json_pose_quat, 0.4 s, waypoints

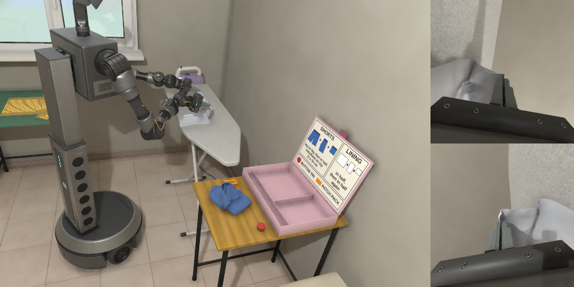R 665 -298 199, 91 -22 -35, -34 8 -94, 2. L 773 -90 198, 80 -50 -34, 29 -18 94, 2. Base. Camera -648 -1543 1049, 64 56 -53, 70 -71 9
{"right": {"position": [0.665, -0.298, 0.199], "rotation": [0.353, -0.506, 0.646, -0.450], "gripper": 0.002}, "left": {"position": [0.773, -0.090, 0.198], "rotation": [0.501, 0.716, 0.399, 0.278], "gripper": 0.002}, "base": [0.000, 0.000, 0.000]}

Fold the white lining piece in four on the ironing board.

{"right": {"position": [0.650, -0.290, 0.197], "rotation": [0.341, -0.508, 0.654, -0.445], "gripper": 0.000}, "left": {"position": [0.759, -0.082, 0.197], "rotation": [0.490, 0.721, 0.404, 0.275], "gripper": 0.000}}
